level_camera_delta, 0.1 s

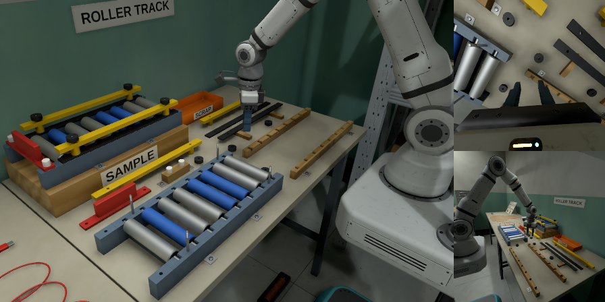R 74 504 981, 0 100 0, -1 0 100, 36. Base. Camera 622, 1 52 85, 100 -2 0

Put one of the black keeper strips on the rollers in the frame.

R498501564500464500500 B500500500
